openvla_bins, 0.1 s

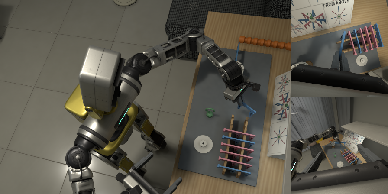R 57 222 924, 71 -55 45, 71 52 -48, 110. L 409 21 1274, 40 58 71, -67 71 -20, 5. Base. Camera 1443, -16 -41 -90

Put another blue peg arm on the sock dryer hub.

128 128 128 128 128 128 255 127 117 133 132 138 149 0 128 128 128
